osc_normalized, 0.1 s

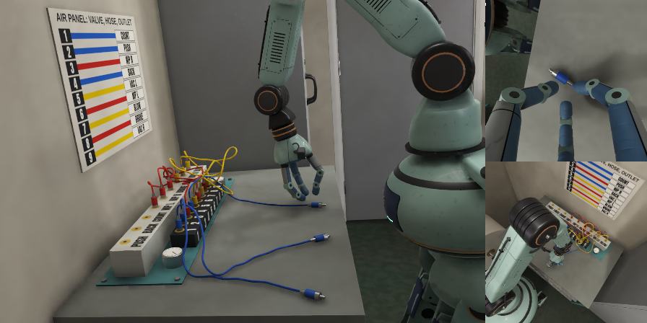R 295 -50 890, -27 5 -96, 95 -17 -28, 25, tips 0 -20 147, 18 11 147, -18 10 147. Base. Camera 253 1000 1271, 18 -95 -26, -98 -16 -11

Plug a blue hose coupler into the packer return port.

[-0.020, 0.013, -0.030, -0.001, 0.002, -0.004, 0.65, 0.000, 0.000, 0.000, 0.000, 0.000, 0.000, 0.000, 0.000, 0.000, 0.000, 0.000, 0.000]
